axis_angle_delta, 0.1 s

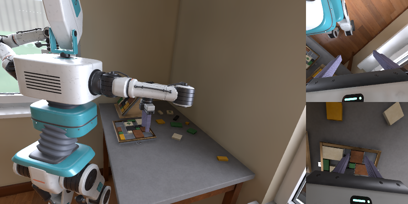R 294 -348 38, 0 0 -100, -82 -57 0, 60. L 260 239 272, 0 0 -100, 0 100 0, 128. Base. Camera -594 -563 548, 92 19 -35, 23 -97 9

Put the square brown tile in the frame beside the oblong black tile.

right position: -0.2 -0.9 1.6; rotation: 0.00 -0.06 1.00 1.2; gripper: 7.0
left position: 0.0 0.0 0.0
base: 0.0 0.0 0.0
